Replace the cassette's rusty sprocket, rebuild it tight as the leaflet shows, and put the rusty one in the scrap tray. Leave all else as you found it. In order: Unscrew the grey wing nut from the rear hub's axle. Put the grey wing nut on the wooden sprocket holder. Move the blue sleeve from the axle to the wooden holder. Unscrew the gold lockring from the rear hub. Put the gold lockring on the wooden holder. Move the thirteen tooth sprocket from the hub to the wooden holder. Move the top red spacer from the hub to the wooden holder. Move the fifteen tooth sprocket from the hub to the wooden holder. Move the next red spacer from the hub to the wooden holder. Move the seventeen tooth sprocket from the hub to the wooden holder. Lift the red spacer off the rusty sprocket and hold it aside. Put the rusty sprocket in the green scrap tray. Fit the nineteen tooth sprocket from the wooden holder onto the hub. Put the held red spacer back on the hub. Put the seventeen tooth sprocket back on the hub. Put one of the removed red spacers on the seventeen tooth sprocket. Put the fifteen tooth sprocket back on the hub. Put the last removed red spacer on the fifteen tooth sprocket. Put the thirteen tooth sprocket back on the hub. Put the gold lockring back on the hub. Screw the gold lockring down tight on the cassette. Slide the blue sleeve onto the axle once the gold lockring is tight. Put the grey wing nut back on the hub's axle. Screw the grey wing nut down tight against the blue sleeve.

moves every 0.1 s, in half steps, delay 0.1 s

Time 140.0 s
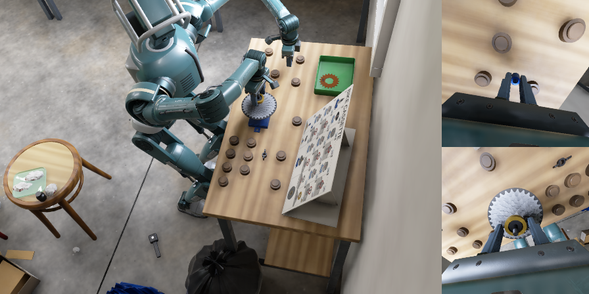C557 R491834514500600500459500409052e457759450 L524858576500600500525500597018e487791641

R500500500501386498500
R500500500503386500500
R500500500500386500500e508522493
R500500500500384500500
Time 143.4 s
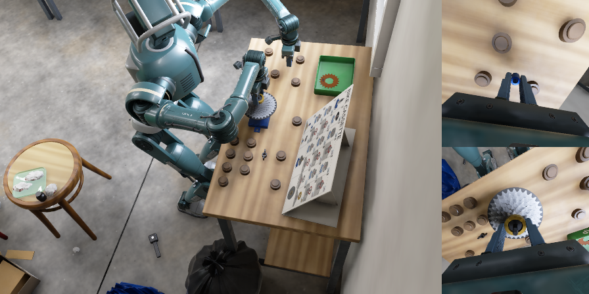C557 R491835514500600500552499585042e462778444 L524858576500600500525500597018e487791641

R500500500499612502500
R500500500499614502500
R502500501499614502500
R502500501499612502500e495476506
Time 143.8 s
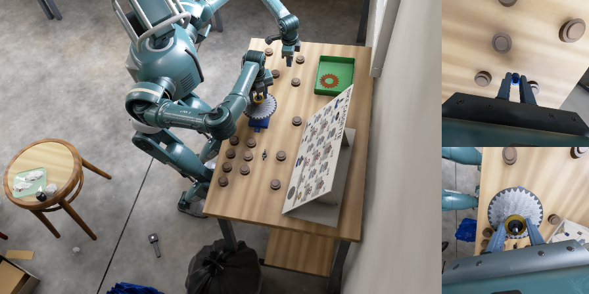C557 R491835514501600500599499516042e461774445 L524858576500600500525500597018e487791641

R502500501500612500500
R502500501500614500500
R502500501500614500500
R502500501500614500500e494474508
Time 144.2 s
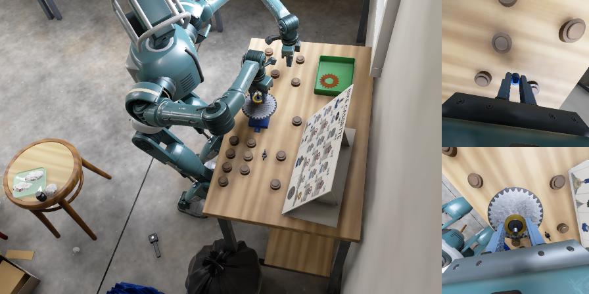C557 R490835514500600500577500437042e460769446 L524858576500600500525500597018e487791641

R502500501500614500500
R503500500500614500500
R503500500500612500500
R503500500500614500500e490470513
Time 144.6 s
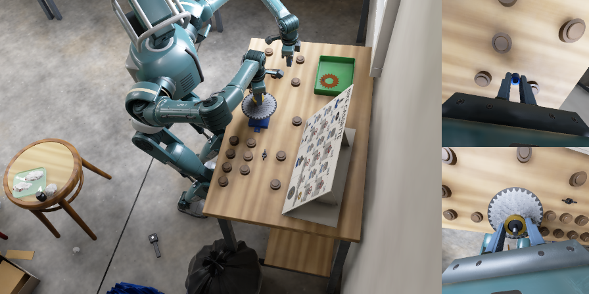C557 R490835514500600500503500400042e459764448 L524858576500600500525500597018e487791641

R503500500500614500500
R503500500498614499500
R503500500497612500500
R503500500499614502500
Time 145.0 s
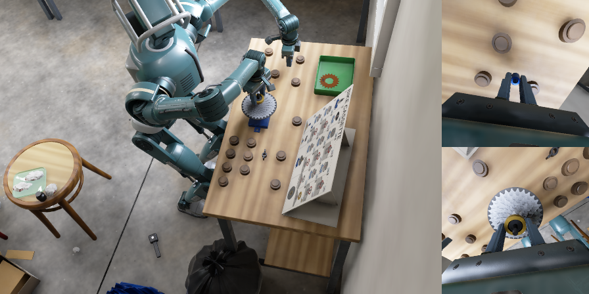C557 R490835514500600500426501432042e457758451 L524858576500600500525500597018e487791641

R501500498499608502500
R501500498499576502500e489474520
R501500498499542502514
R501500498499518502510
